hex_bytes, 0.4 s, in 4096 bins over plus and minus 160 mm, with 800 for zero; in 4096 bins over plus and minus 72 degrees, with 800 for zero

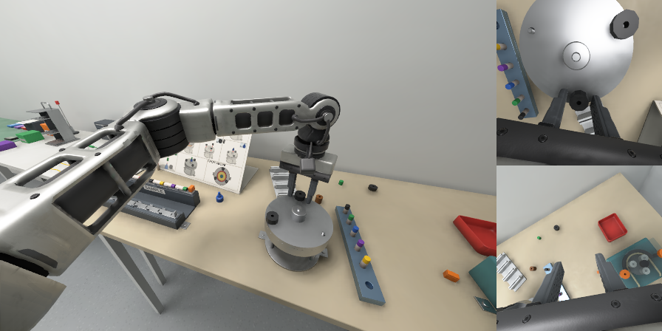R 430 89 209, 30 82 49, 81 5 -58, 50. L 133 286 323, 0 100 -1, -83 1 56, 37. Base. Head 19 32. Camera 404, 0 52 85, 100 0 0

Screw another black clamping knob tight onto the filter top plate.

8008008008008008008B87FE8057FF8017FF7FEFFF800800800800800
